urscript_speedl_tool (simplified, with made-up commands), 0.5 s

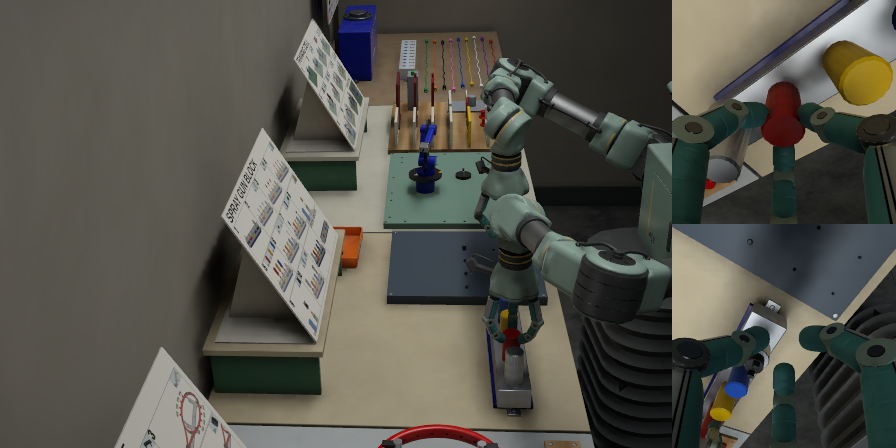R 305 879 1643, 0 100 0, 100 0 -9, 26, tips 0 -21 146, 19 11 146, -18 10 146. L 280 950 1381, 0 100 0, 19 0 98, 26, tips 0 20 146, 18 -11 146, -18 -11 146. Base. Camera 1037, -2 46 89, 100 5 0

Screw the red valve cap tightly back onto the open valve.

right: speedl(in_tool([0.000, 0.000, 0.000, 0.00, 0.00, 0.00]), a=5)
right: rq_move(207)
right: set_thumb([0.000, 0.000, 0.000])
right: set_index([0.000, 0.000, 0.000])
right: set_middle([0.000, 0.000, 0.000])
left: speedl(in_tool([0.000, 0.000, 0.000, 0.00, 0.00, 0.49]), a=5)
left: rq_move(236)
left: set_thumb([0.000, -0.005, -0.003])
left: set_index([-0.006, 0.004, -0.005])
left: set_middle([0.007, 0.003, -0.006])
set_base([0.000, 0.000, 0.000])
